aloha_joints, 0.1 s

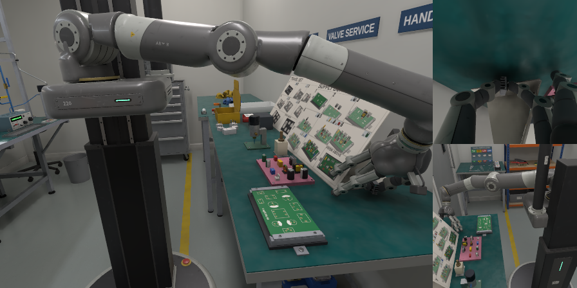R joints -68 92 -9 21 12 96 132, 219 720 831, -53 7 -84, -25 -97 7, 12, tips 0 -19 175, 30 100 174, 0 15 177, -30 100 174. Torso joints 845. Base. Camera 767 258 1159, -95 8 -31, 10 99 -4
[-1.187, 1.598, -0.149, 0.373, 0.205, 1.667, 2.309, 0.08, 0.000, -0.019, 0.175, 0.030, 0.100, 0.174, 0.000, 0.015, 0.177, -0.030, 0.100, 0.174, 0.845, 0.000, 0.000, 0.000]

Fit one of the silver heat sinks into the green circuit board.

[-1.169, 1.576, -0.151, 0.404, 0.196, 1.677, 2.275, 0.00, 0.000, -0.008, 0.171, 0.030, 0.098, 0.175, 0.000, -0.001, 0.171, -0.030, 0.097, 0.175, 0.845, 0.000, 0.000, 0.000]
